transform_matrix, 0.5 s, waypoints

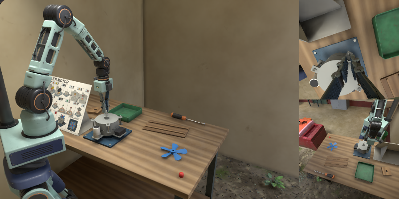R 416 170 130, 0 0 -100, 93 37 -1, 9. Base. Camera -111 -1040 742, 52 76 -39, 82 -57 0
matrix: -0.366 0.931 -0.005 0.416 0.931 0.366 -0.004 0.170 -0.002 -0.006 -1.000 0.130; gripper: 0.009
base: 0.000 0.000 0.000

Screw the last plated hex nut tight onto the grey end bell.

matrix: 0.509 0.861 -0.004 0.417 0.861 -0.509 -0.002 0.170 -0.004 -0.002 -1.000 0.130; gripper: 0.024
